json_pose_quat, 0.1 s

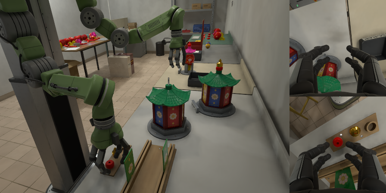R 433 -306 31, -1 0 -100, 45 89 0, 40, tips 18 -28 147, 18 28 147, -18 27 146, -18 -28 146. L 534 325 181, 7 -2 -100, 26 97 0, 44, tips 18 30 147, 18 -30 146, -18 -30 147, -18 30 147. Base. Camera 704 -679 473, -32 84 -43, 94 33 -6
{"right": {"position": [0.433, -0.306, 0.031], "rotation": [0.003, -0.232, -0.973, 0.001], "gripper": 0.040, "thumb": [0.018, -0.028, 0.147], "index": [0.018, 0.028, 0.147], "middle": [-0.018, 0.027, 0.146], "ring": [-0.018, -0.028, 0.146]}, "left": {"position": [0.534, 0.325, 0.181], "rotation": [0.035, 0.129, 0.991, -0.005], "gripper": 0.044, "thumb": [0.018, 0.030, 0.147], "index": [0.018, -0.030, 0.146], "middle": [-0.018, -0.030, 0.147], "ring": [-0.018, 0.030, 0.147]}, "base": [0.000, 0.000, 0.000]}

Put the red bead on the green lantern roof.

{"right": {"position": [0.433, -0.306, 0.017], "rotation": [0.002, -0.232, -0.973, 0.001], "middle": [-0.018, 0.028, 0.146], "ring": [-0.018, -0.027, 0.146]}, "left": {"position": [0.534, 0.324, 0.181], "middle": [-0.018, -0.030, 0.146]}}
